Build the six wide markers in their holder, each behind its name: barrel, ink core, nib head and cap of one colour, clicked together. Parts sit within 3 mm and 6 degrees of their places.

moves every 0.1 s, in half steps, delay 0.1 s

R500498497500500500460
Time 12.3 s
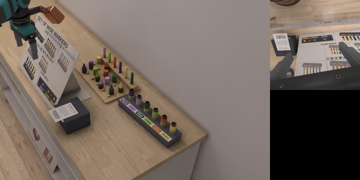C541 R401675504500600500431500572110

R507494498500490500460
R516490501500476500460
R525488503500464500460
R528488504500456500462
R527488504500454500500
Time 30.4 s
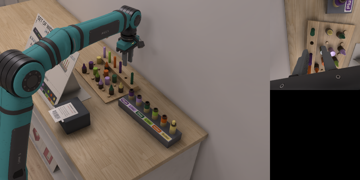C541 R499710545500600499442499419030

R430514616503494500500
R441520597
R454522575
R471518543
hold
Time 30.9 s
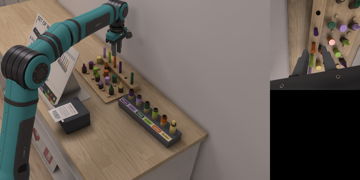C541 R486714566500600500444500417030

hold
R499496498500500500500
hold
hold
hold
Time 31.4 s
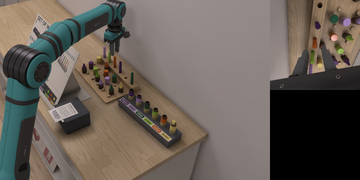C541 R485714567500600500444500417030

hold
hold
R501496494
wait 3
R501498497
hold
hold
R501516497
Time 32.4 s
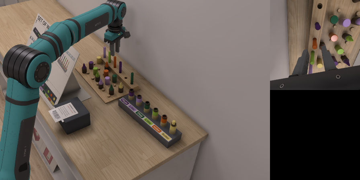C541 R486714567500600500444500417030

R501534497
R501546497
R499542498
R499526498
R499510498
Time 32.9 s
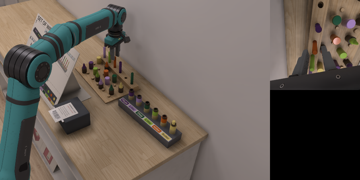C541 R486722567500600500444500417030

hold
R499498496500500500480
hold
hold
hold
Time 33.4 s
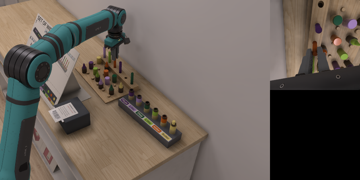C541 R486722567500600500444500417012

hold
R499496498500500500497
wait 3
R501468497
R501436497
R503398493
R506376487
R517372467
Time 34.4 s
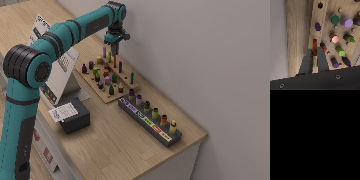C541 R486713567500600500444500417012

R530382444500502500500
R545406417500504500500
R555432396500506500500
R563456382500508500500
R565476377500508500500
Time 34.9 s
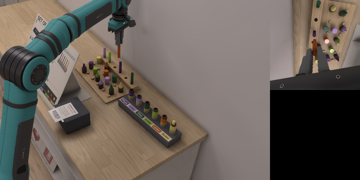C541 R493693553500600500443500418012

R567488374500510500500
R568494373500510500500
R568496371500512500500
R569496373499512498500
R569494372499514498500
